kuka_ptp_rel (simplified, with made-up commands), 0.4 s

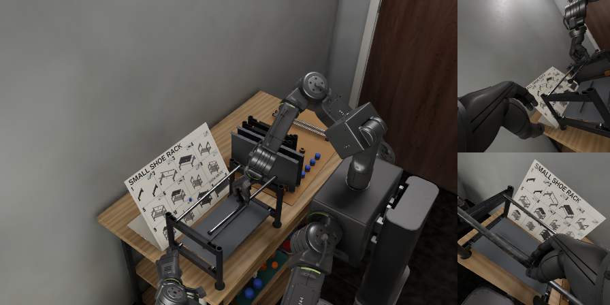R joints 126 2 -108 111 99 -66 112, 369 107 244, -28 13 -95, 95 -8 -29, 7, tips 10 31 105, 17 51 105, 3 51 106, -8 34 56, -18 33 50. L joints 120 115 -108 105 140 -64 -54, 373 436 271, 28 -47 -84, -68 52 -52, 31, tips 9 -18 104, 17 -61 105, 3 -62 105, -8 -34 56, -17 -33 50. Torso joints 711. Base. Camera -205 983 1407, 44 -60 -67, -81 -59 0

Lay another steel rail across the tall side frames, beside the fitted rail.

R: PTP_REL {A1 -0.65, A2 -0.90, A3 -0.19, A4 -0.55, A5 -0.47, A6 0.08, A7 0.07}
R: GRIP(0.0)
L: PTP_REL {A1 0.02, A2 -0.01, A3 -0.04, A4 -0.09, A5 0.04, A6 -0.04, A7 -0.06}
